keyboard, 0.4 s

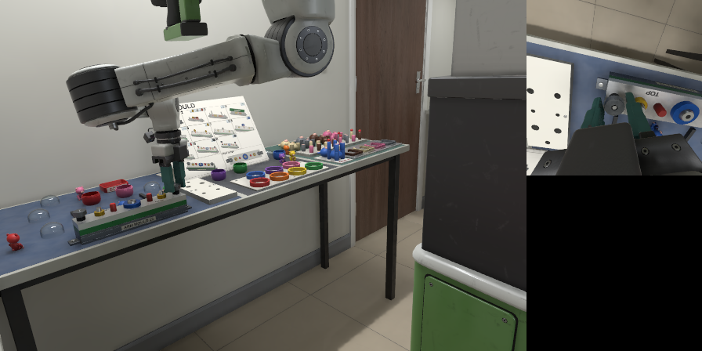R -265 294 990, 0 100 0, -46 0 -89, 36. Base. Camera 1171, -2 27 96, 100 7 0

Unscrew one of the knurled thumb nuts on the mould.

> e30 x36
